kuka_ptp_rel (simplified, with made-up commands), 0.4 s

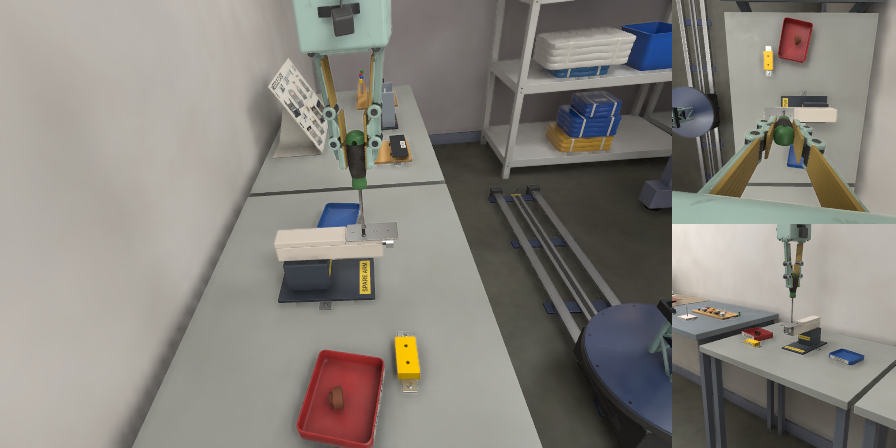R joints -9 44 82 0 54 -73, 909 142 306, 0 0 -100, 99 -13 0, 30. Torso joints 216. Camera 882 706 570, 11 -80 -58, -99 -6 -11

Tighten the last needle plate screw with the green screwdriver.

PTP_REL {A1 0.03, A2 0.48, A3 -0.43, A4 0.07, A5 0.35, A6 -24.70}
GRIP(21.9)
